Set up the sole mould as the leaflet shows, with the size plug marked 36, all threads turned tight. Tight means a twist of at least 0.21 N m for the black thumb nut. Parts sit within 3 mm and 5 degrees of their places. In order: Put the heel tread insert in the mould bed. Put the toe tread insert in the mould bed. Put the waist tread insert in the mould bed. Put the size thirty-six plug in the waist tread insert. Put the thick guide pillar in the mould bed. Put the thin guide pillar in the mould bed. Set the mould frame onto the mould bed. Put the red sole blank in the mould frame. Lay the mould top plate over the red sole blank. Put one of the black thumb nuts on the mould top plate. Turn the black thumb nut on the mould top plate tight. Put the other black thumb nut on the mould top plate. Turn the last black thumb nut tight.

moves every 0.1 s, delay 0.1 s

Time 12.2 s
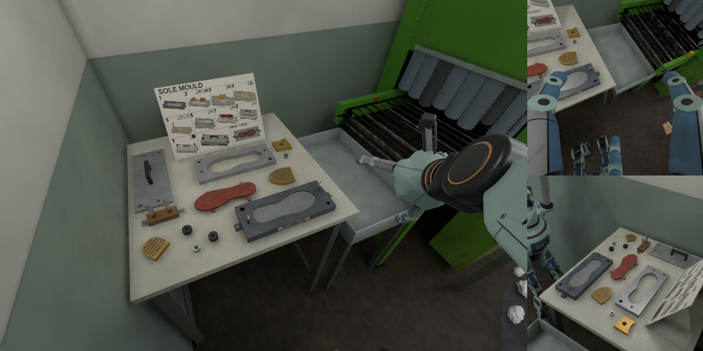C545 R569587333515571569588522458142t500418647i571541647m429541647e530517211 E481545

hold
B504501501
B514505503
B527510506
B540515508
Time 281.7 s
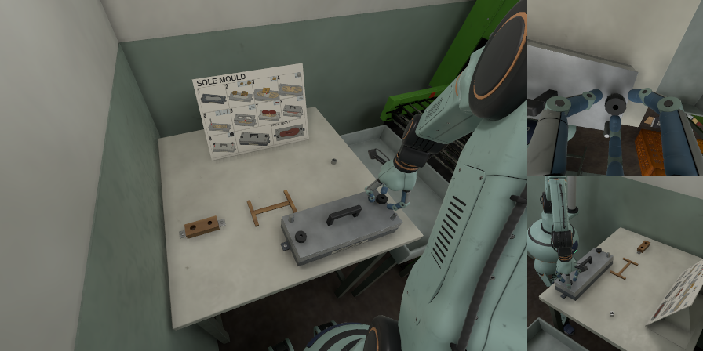C549 R591649351500600500597500525043t500470647i526515646m474515646e563522298 E481550

R500500500500444499500
R500500500500445499500
R500500500500444500500
R500500500499443500500
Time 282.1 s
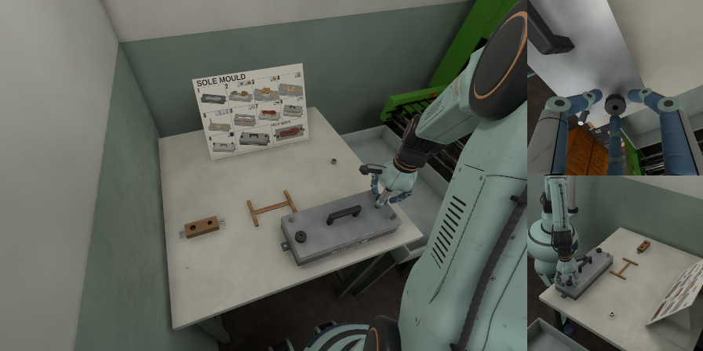C549 R591648351500600500545500589043t500470647i526515646m474515646e563522298 E481550

R500500500499445499500
R500500500500445499500
R500500500500444500500
R500500500500444500500
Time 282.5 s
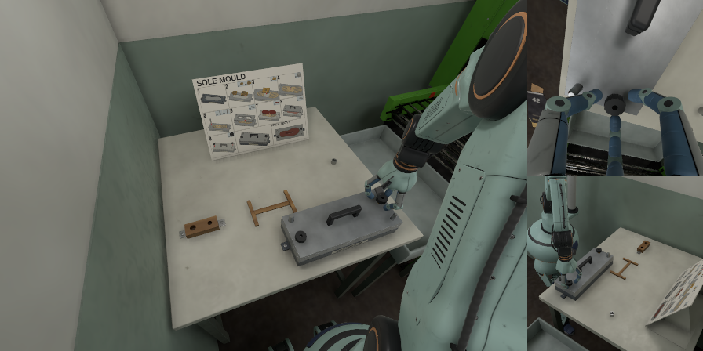C549 R591648351500600500464500593043t500470647i526515646m474515646e563522298 E481550

R500500500500444500500
R500500500500445499500
R500500500500444499500
R500500500499443499500
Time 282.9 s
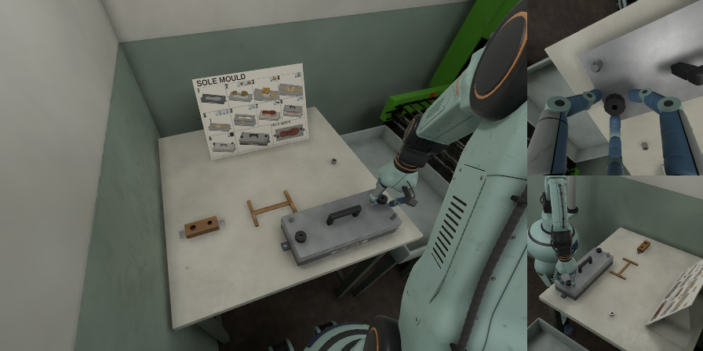C549 R591649351500600500406500535043t500470647i526515646m474515646e563522298 E481550

R500500500499444499500
R500500500500445500500
R500500500500444500500
R500500500500448500500
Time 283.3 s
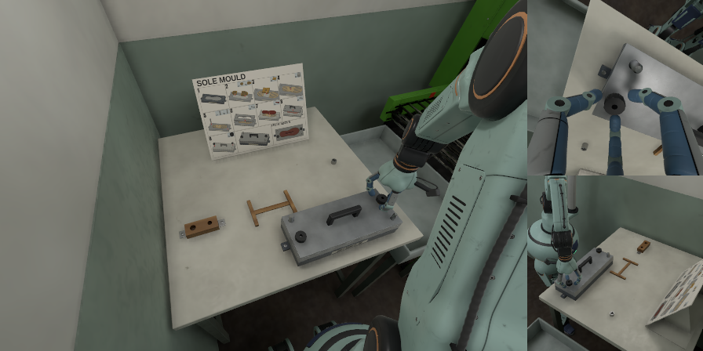C549 R591649351500600500407500463043t500470647i526515646m474515646e563522298 E481550

R500500500500468500500
R500500500500488500500
hold
hold
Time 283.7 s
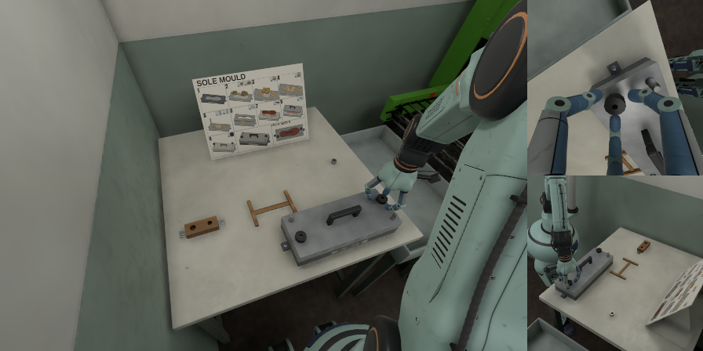C549 R591649351500600500437500423043t500470647i526515646m474515646e563522298 E481550

R500500500500501500500t500507500i495497500m505497500
R500500500500502500500t500513500i490494500m510494500
R500500500500503500500t500512500i490494500m510494500
R500500500500508500500t500503500i496497500m504498500
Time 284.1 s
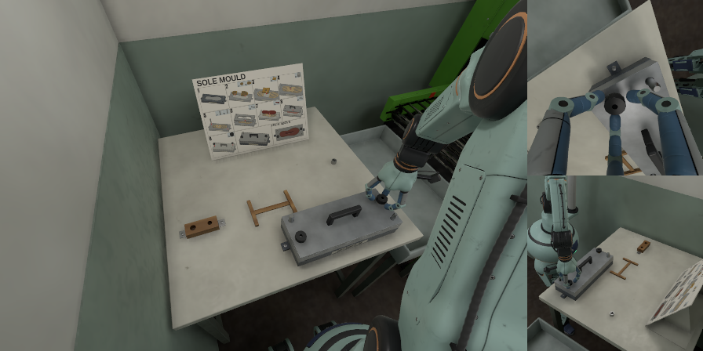C549 R591649351500600500435500424029t500478647i520512647m480511647e563522298 E481550

R500500499500526500500t500499499i500500499m502499500
R500501499500545500500t500513494i487493493m512493494
R500500500500554500500t500523489i475488486m522486486
R500500500500555500500t500529484i468483478m530480476
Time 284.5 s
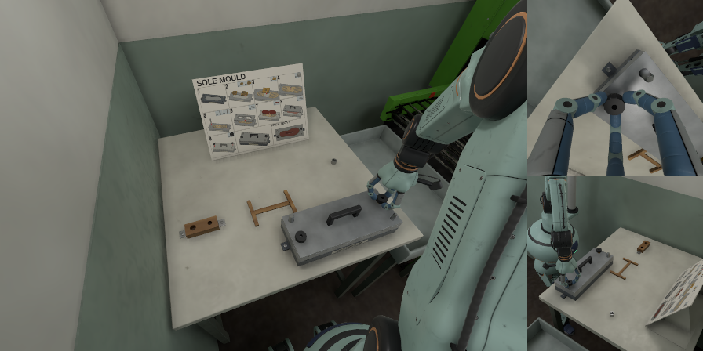C549 R591649351500600500408500462024t500480647i518510646m484511647e563522298 E481550

R500500500500556500500
R500499500501556501500m529479477
R500499500501556501500i471482479m529478477
R500499500500556500500
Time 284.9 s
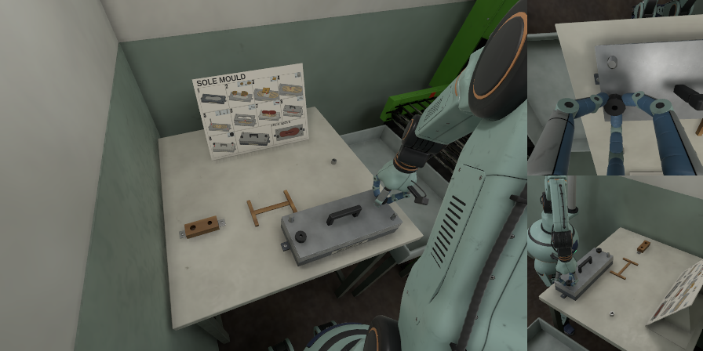C549 R591649351500600500406500534022t500481646i516510646m484512646e563522298 E481550

R500499500500556500500
R500499500500555501500
R500499500501556501500
R500499500501556500500
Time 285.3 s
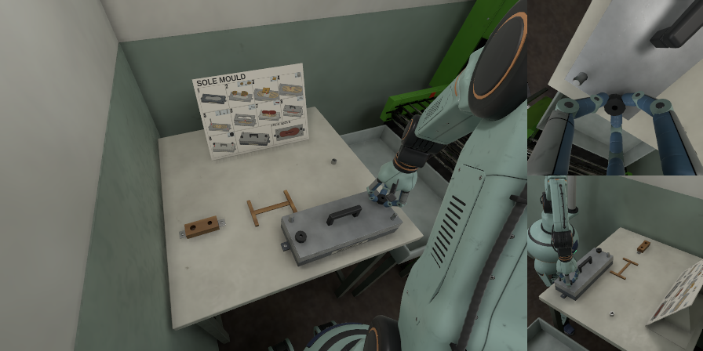C549 R591649351500600500462500592022t500481646i516510646m484512646e563522298 E481550

R500499499500555500500i470482479m528477477
R500499499500555501500
R500499499501555501500
R500500499501556500500
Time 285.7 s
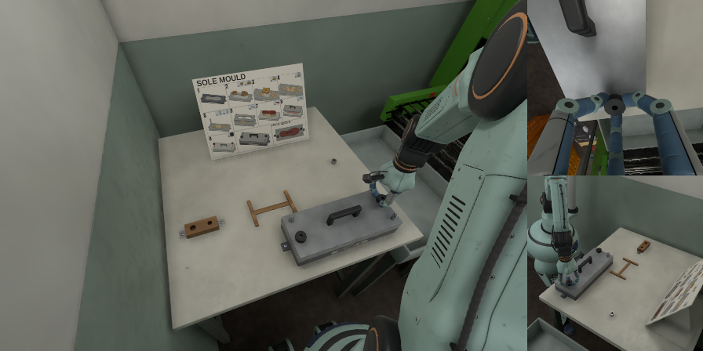C550 R591649351500600500543500590022t500481646i516510646m484511646e563522298 E481550

R500500499500555500500
R500499499500555501500
R500499499500556501500m528476477
R499500499500555500500
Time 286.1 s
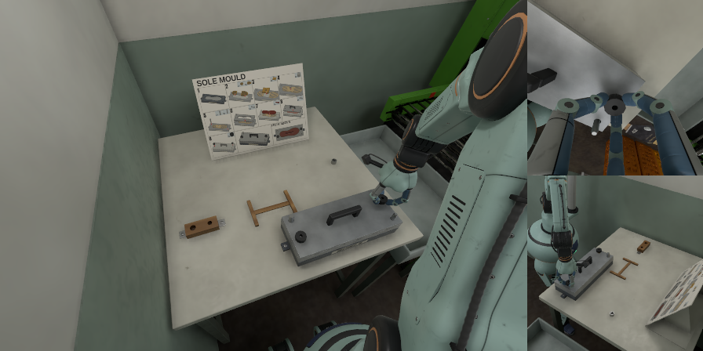C550 R591649351500600500598500518022t500481646i516510646m484511646e563522298 E481550

R499500499500555500500
R499499499500555500500
R499500499500555500500
R499500499500556500500m527475477
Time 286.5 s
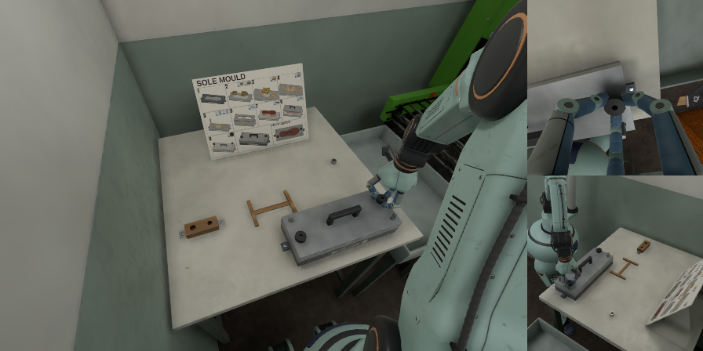C549 R591649351500600500586500449022t500481646i516510646m484511646e563522298 E481550

R499499499500556500500
R499500500500556500500
R499500500500555500500
R499499500500552500500
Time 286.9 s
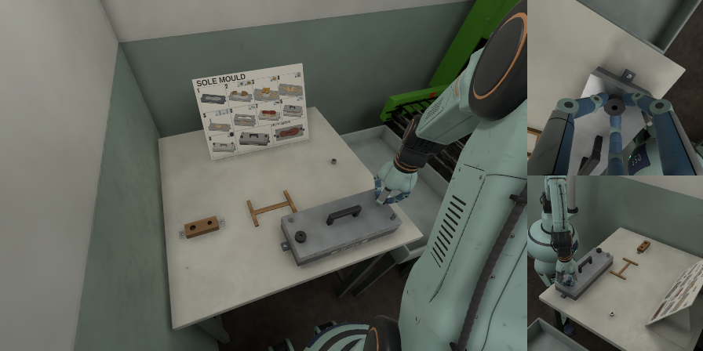C549 R591649351500600500508500400022t500481646i516510646m484511646e563522298 E481550

R499500500500532500500
hold
R499499500500502500500
Ri472482480m528476476
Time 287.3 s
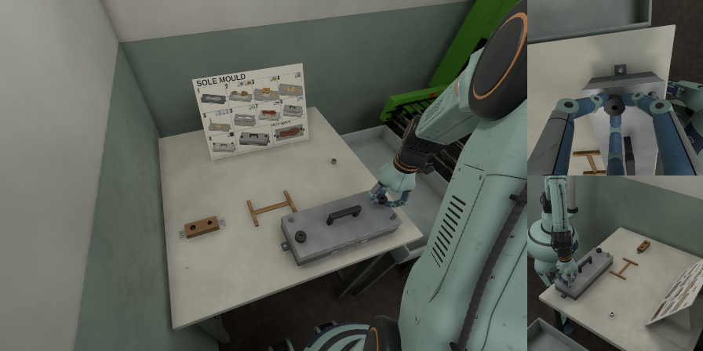C549 R591649351500600500469500405022t500481647i515510646m484510646e563522298 E481550

hold
Rt500521489i478486486m522481483
R499500500500499500500t500507497i492495496m508493496
Rt500499500i501501500m499500500
R499500501500498500500t500497500i502502500m497502500
R499500501500494500500t500496500i503502500m496502500
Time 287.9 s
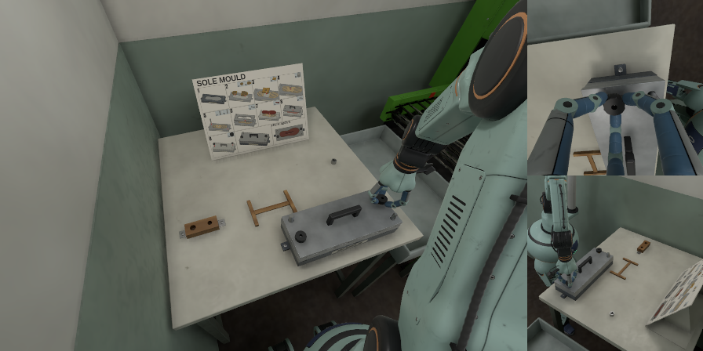C549 R591649351500600500470500405026t500478647i517511646m482511646e563522298 E481550

R500500500500476500500t500491499i508504500m491504500
R500500500500455500500t500493500i509504500m493503500
R500500500500446500500i507503500
R500500500500444500500i502501500
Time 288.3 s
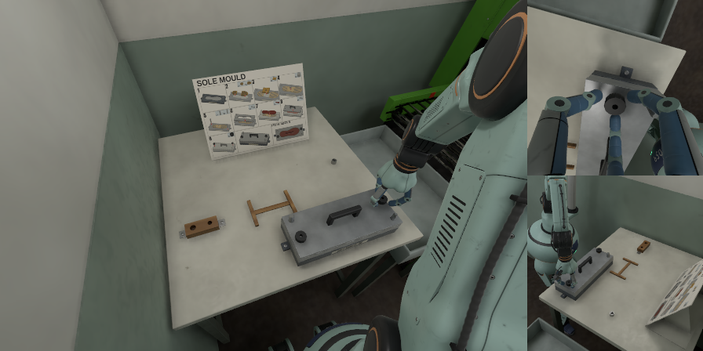C549 R591649351500600500525500403044t500470647i526516646m475515646e563522298 E481550

R500500500500444500500
R500500500500443499500i499499500
R500500500500444499500
R500500500500444500500
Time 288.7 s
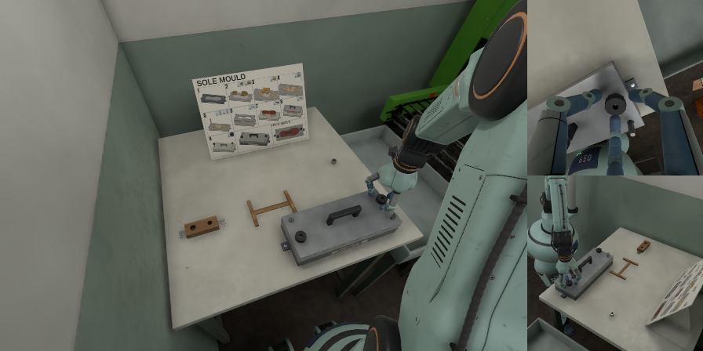C549 R591649351500600500589500454044t500470647i526515646m474515646e563522298 E481550

R500500500499444500500
R500500500500444500500
R500500500500444500500
R500500500500444499500
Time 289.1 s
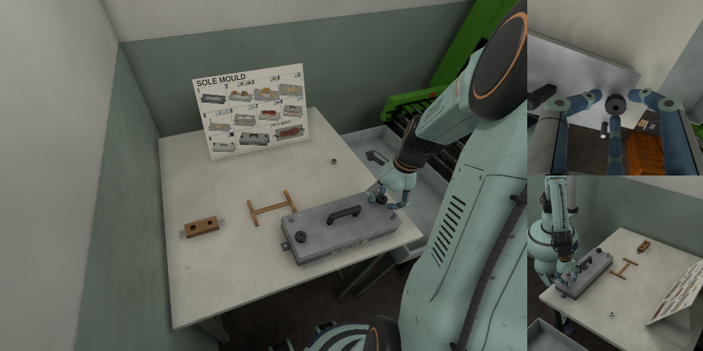C549 R591649351500600500593500536044t500470647i526515646m474515646e563522298 E481550

R500500500500445499500
R500500500500444500500
R500500500499445500500
R500500500499443499500
